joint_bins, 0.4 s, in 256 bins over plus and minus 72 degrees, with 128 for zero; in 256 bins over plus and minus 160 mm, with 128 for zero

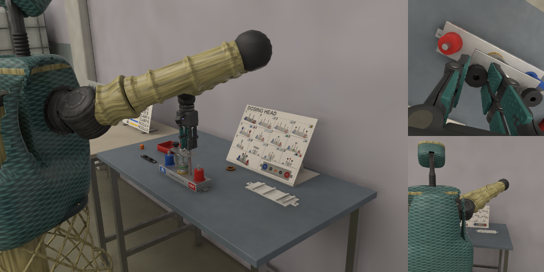R joints 128 58 43 130 -83 -68 -103, 555 -272 178, -1 0 -100, 25 97 0, 28. Torso joints 728. Base. Camera -678 -1042 668, 83 47 -30, 48 -88 -4

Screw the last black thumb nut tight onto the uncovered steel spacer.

127 128 127 128 127 129 128 51 128 128 128 128
